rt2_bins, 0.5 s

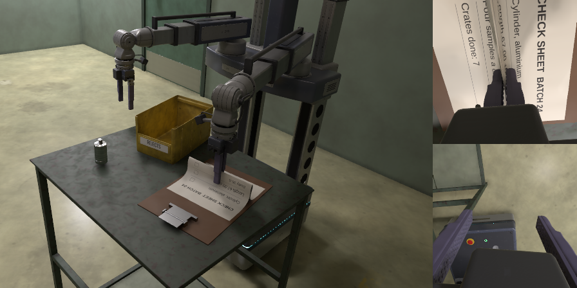R 608 -202 40, 0 0 -100, -17 -98 0, 80. L 715 387 40, 0 0 -100, 99 14 0, 3. Camera 1398 955 623, -67 -57 -47, -68 72 9

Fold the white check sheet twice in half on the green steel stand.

0 128 128 128 128 128 128 0 129 128 128 128 123 127 255
